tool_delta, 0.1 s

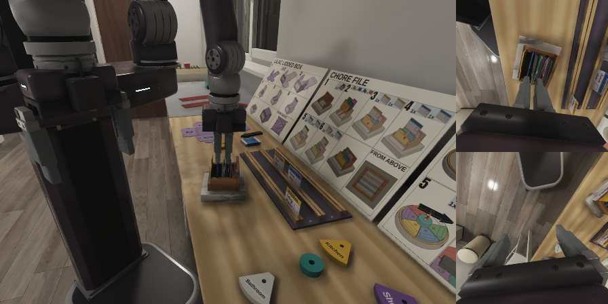R -193 161 309, 0 100 0, 62 0 79, 94. L -12 271 527, -3 100 0, 100 3 6, 13. Base. Camera 1140, 0 44 90, 100 0 0

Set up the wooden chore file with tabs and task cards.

R500500500500500500500 L500518490500500497500 B500500500
